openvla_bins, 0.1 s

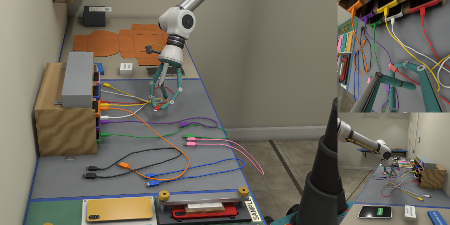R -34 -22 1415, -26 96 -5, 27 13 95, 39, tips 0 53 155, 12 1 199, -12 2 199. Base. Camera 1596, 5 -86 -50

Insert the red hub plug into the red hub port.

128 123 119 128 139 134 35 128 128 128 128 128 128 128 128 128 128 128 128
